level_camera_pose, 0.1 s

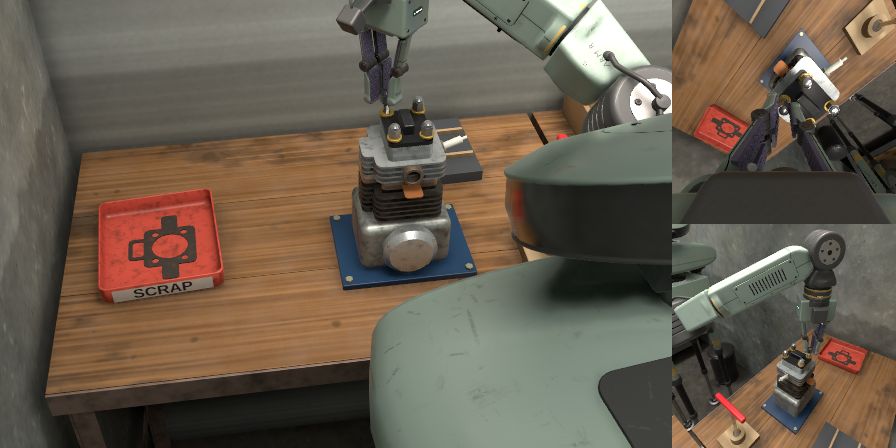R 55 588 927, 0 100 0, 77 0 -64, 13. Base. Camera 846, -1 66 75, 100 2 0
R514647482500600500577500436013 B500500500

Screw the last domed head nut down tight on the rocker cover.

R514648482500600500582500443007
